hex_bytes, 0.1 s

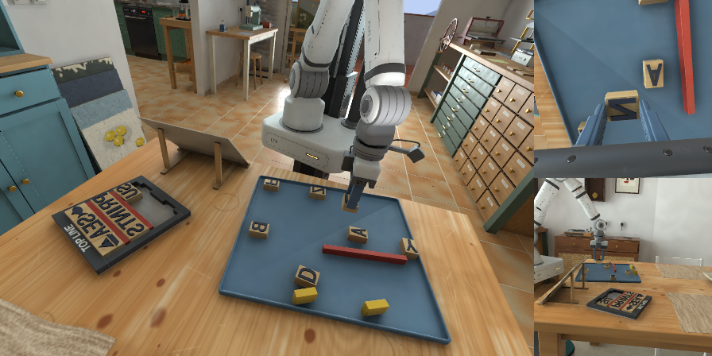R 233 376 457, 1 100 0, -25 1 -97, 41. Base. Camera 460, 5 59 80, 100 -8 0

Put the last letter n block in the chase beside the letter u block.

6CE8AF7FC7FB7F4849B3A800800800
